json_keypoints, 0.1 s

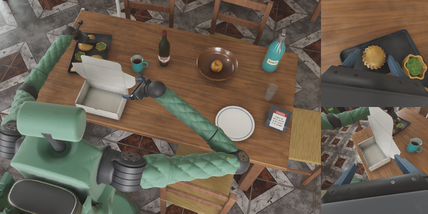R 584 -75 307, 25 75 -61, 95 -31 0, 110. L 1067 402 22, 58 -28 -77, -43 -90 0, 78. Base. Camera -309 -484 1809, 48 13 -87, 27 -96 0
{"right": {"points": [554.7, -165.3, 380.7, 522.5, -55.0, 307.1, 646.0, -95.5, 307.2]}, "left": {"points": [997.0, 434.9, 114.2, 1045.8, 357.3, 22.3, 1087.8, 446.3, 22.2]}, "base": [0.0, 0.0, 0.000]}

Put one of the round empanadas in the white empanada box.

{"right": {"points": [554.7, -165.3, 380.7, 522.5, -55.0, 307.0, 646.1, -95.5, 307.1]}, "left": {"points": [996.8, 434.4, 114.0, 1045.9, 357.1, 22.1, 1087.5, 446.3, 22.0]}}
